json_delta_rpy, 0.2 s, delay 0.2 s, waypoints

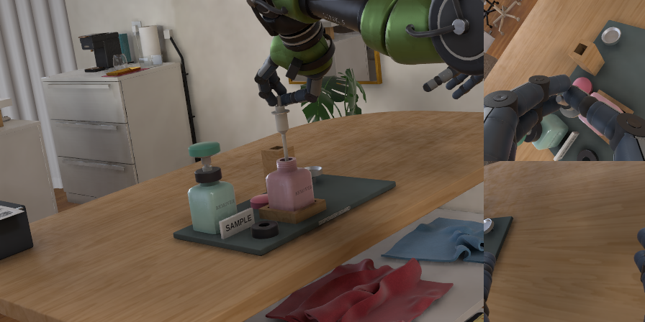R 546 -294 132, 72 42 -55, 35 -91 -24, 126, tips 0 -75 146, 12 74 147, -12 74 147. L 511 127 204, 75 -20 -63, -60 -59 -53, 0, tips 0 8 145, 12 -3 144, -12 -9 147. Base. Camera -446 903 407, 79 -56 -23, -60 -79 -14

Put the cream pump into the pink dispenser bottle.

{"right": {"position": {"x": -0.6, "y": 0.2, "z": 0.4}, "rotation": {"roll": -0.1, "pitch": -0.1, "yaw": 0.0}}, "left": {"position": {"x": 0.1, "y": 0.2, "z": -54.5}, "rotation": {"roll": 2.7, "pitch": -0.7, "yaw": 0.1}, "thumb": {"thumb_x": 0.0, "thumb_y": -6.0, "thumb_z": -3.1}, "index": {"index_x": 0.0, "index_y": 1.5, "index_z": -0.7}, "middle": {"middle_x": 0.0, "middle_y": 7.9, "middle_z": -2.8}}, "base": {"forward": -0.1, "left": -0.4, "turn_left": 0.0}}
